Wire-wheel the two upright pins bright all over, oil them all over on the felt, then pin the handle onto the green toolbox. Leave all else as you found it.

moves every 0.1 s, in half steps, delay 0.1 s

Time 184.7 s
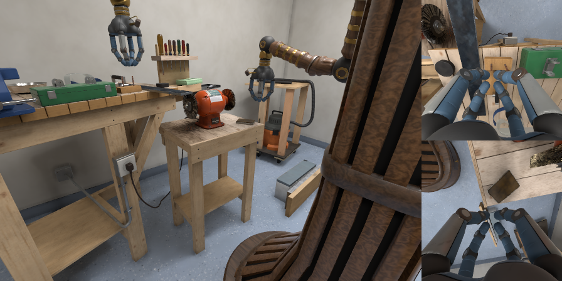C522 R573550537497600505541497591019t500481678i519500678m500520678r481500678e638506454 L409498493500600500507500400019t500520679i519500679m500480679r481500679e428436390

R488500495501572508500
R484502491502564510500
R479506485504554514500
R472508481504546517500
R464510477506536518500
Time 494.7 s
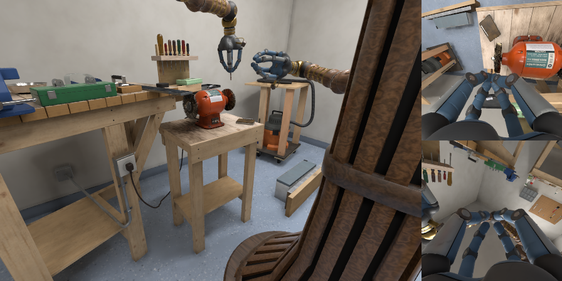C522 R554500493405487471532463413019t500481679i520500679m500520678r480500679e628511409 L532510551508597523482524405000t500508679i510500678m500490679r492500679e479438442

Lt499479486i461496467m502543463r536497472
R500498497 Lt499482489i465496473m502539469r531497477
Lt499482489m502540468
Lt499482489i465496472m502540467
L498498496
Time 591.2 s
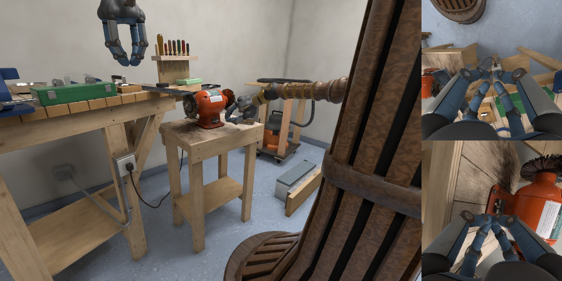C522 R525573516430557542501442581003t500489676i506502677m496512677r490499677e631509401 L434496425500600500483500402020t500520679i520500679m500480679r481500679e422435322

Rt500498500i501498499m502500499r500500499
Rt500499500i501499499m502500499r500500499
hold
Ri499499500
Rm501498499
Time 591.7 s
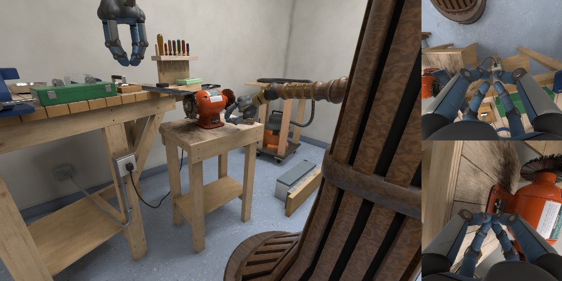C522 R525573516430557542501442581009t500485677i509501677m497514677r488498677e631509401 L434496425500600500483500402020t500520679i520500679m500480679r481500679e422435322

Rr502499499
Ri498500499
hold
Ri498500499
Rt500502500m501497499r503499499
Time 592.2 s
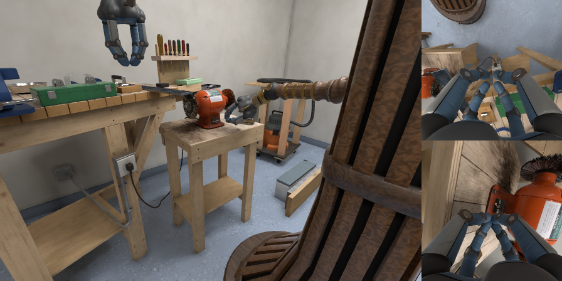C522 R525573516430557542501442581009t500485677i508501677m497514677r488498677e631509401 L434496425500600500483500402020t500520679i520500679m500480679r481500679e422435322

hold
Rm502497499
Ri497500499
hold
hold
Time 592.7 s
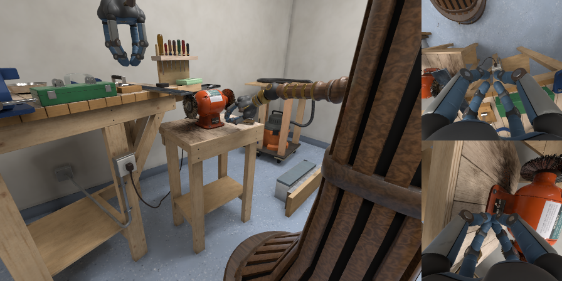C522 R525573516430557542501442581008t500486678i509501678m498514678r489498678e631509401 L434496425500600500483500402020t500520679i520500679m500480679r481500679e422435322

R525504492
R551508486
R579512478t500502499 L504496498
R600514472
R608516471
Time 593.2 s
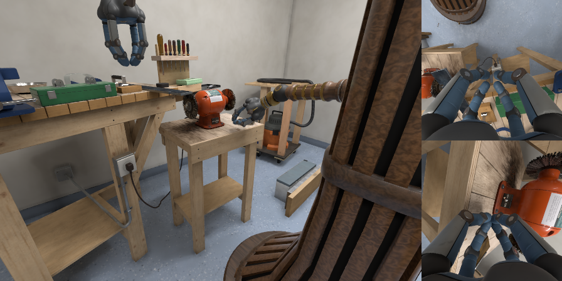C522 R538575512430558542501442581009t500486678i508501678m498514678r489498678e635507396 L434496425500600500483500402020t500520679i520500679m500480679r481500679e422435322

R607520473498500499500
R603530475498498493500
R600540475499496486500e522484474
R596552477497494476500t500499500i501501500m502500500r499499500
R592564478495490469500t500495500i509501501m502507501r492499501
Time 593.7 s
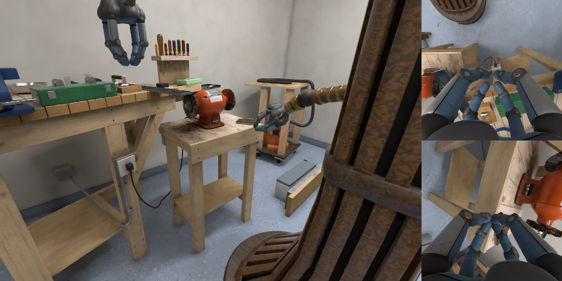C522 R567583504434564539494443582009t500486678i508501678m498514678r489498678e646502385 L434496425500600500483500402020t500520679i520500679m500480679r481500679e422435322

R591574480493486465500t500492500i514501501m502511501r488498501
R589578481493486462500t500493501r489499501
R588578483491486461500t500496501i508500501m500506501r494501501
R589576481488484461500t500499501i503499501m500501501
R588576480488482461500m500499500r500502500
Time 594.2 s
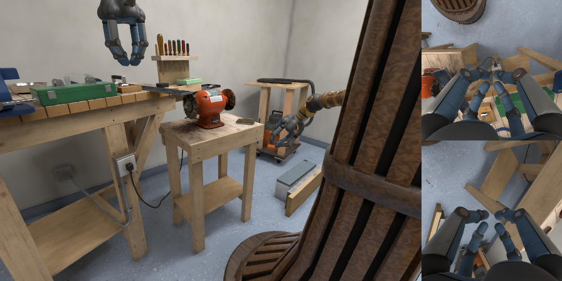C522 R595607498457587525463458583027t500477679i522502679m499524679r477498679e648502389 L434496425500600500483500402020t500520679i520500679m500480679r481500679e422435322

R586578482488482461500t500501500i500499500r501501500
R588578483487484463500r501501500
R588578483486482464500t500501500m500499500
R588580480484480466500i499500500m500499500r501501500
R582576483484482466500m500499500
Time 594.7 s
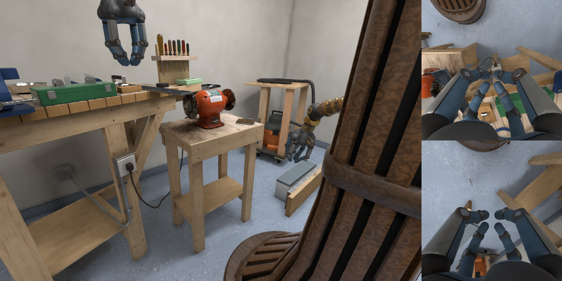C522 R618627493482598510440481578025t500478679i522501679m500523679r478499679e647505396 L434496425500600500483500402020t500520679i520500679m500480679r481500679e422435322

R567560486488486471500m500499500
R547542491491490479500t500501500i499499500m500498500r501501500
R525522495495494488500
hold
hold
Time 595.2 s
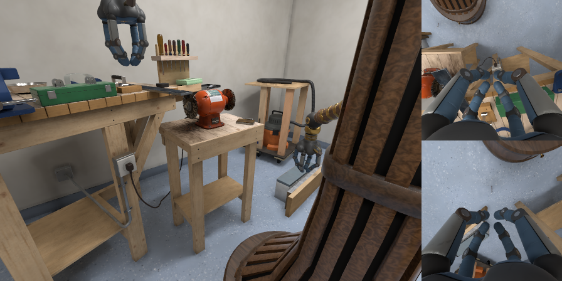C522 R632640489500600500430500572022t500479679i521500679m500521679r479500679e643508406 L434496425500600500483500402020t500520679i520500679m500480679r481500679e422435322

R500500500
hold
R500502500
hold
hold
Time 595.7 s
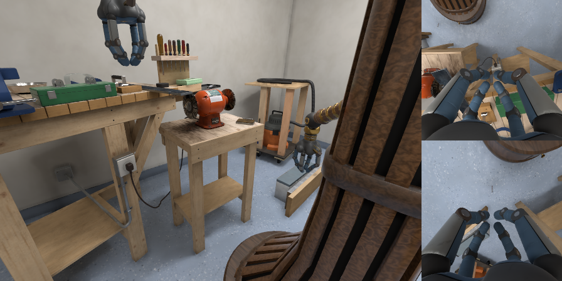C522 R632640489500600500430500572021t500479679i521500679m500521679r479500679e643508406 L434496425500600500483500402020t500520679i520500679m500480679r481500679e422435322

hold
hold
R503502500 L503500500
R502508501e496508502 L503506500e499508504
R500514500e496516502 L503512500e499514504
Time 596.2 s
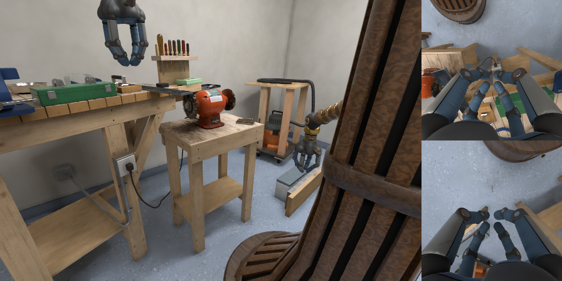C522 R632640489500600500430500572021t500479679i521500679m500521679r479500679e643508406 L434496425500600500483500402020t500520679i520500679m500480679r481500679e422435322

R501518498e499522502 L503518500e499520502
R503524500e502526501 L503522500e499526502
R502532501e500534503 L504528498e499532502
R500538500e499540502 L504534498e499538502
R501542498e499542502 L501542498e500542503
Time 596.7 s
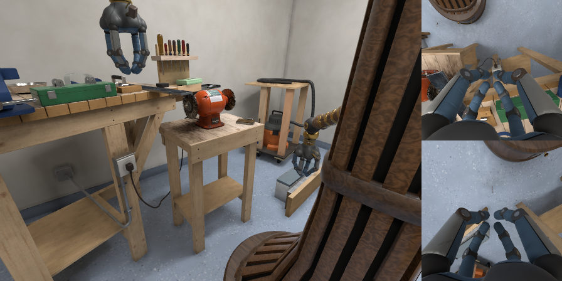C522 R632649489500600500430500572021t500480679i521500679m500521679r479500679e643517406 L434505425500600500483500402020t500520679i520500679m500480679r481500679e422444322

R501546498e496542505 L503546500e500546503
R500550500e494542508 L503548500e502546501
R502546501e495542506 L503544500e500544503
R503540500e499540502 L503538500e500540503
R503536500e500540500 L503536500e499538502
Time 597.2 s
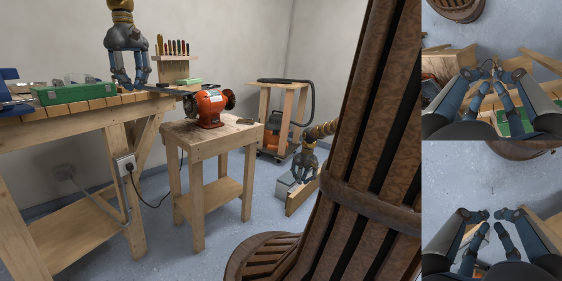C522 R632661489500600500430500572021t500480679i521500679m500521679r479500679e642526407 L434517425500600500483500402020t500520679i520500679m500480679r481500679e422454322

R500538500e499540502 L501536498e499538502
R500540500e497540503 L501538498e499540502
R500538500e499540502 L503536500e499538502
R500538500e500540503 L503538500e500540503
R500538500e500540503 L503536500e500540503
